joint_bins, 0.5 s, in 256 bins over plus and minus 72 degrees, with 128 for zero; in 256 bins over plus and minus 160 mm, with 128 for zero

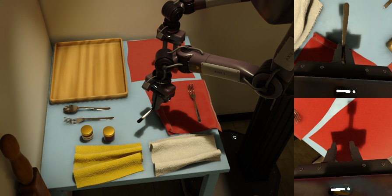R joints -22 3 11 102 -39 -79 -26, 318 -259 92, 0 1 -100, 82 -57 -1, 33. L joints 5 -2 -44 74 33 -75 50, 416 17 78, 14 10 -98, 62 -78 1, 6. Torso joints 944. Base. Camera 548 810 1039, -8 -65 -75, -99 12 0

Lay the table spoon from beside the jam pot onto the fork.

128 128 129 128 127 128 128 76 125 128 111 130 153 121 153 14 128 128 128 128
